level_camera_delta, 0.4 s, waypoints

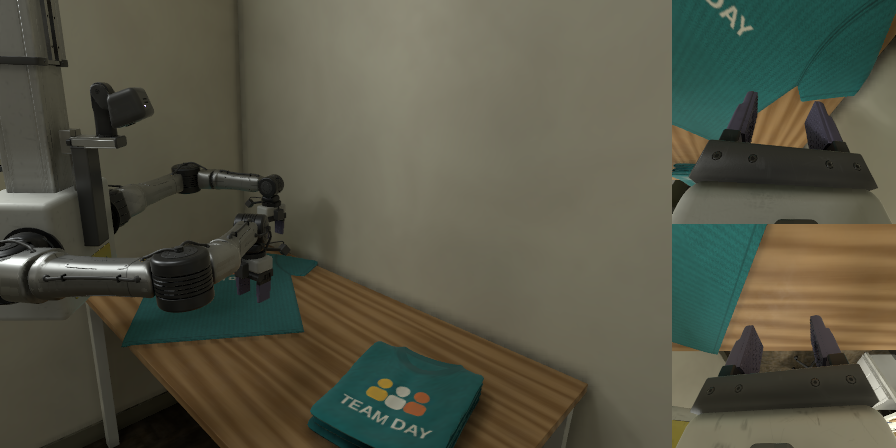R -199 516 1069, 0 100 0, 81 0 -59, 60. L -219 520 1576, 0 100 0, 64 0 77, 60. Base. Camera 690, 1 29 96, 100 -3 0

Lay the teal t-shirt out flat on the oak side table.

R507581565500445500500 L454579616500548501500 B500500500
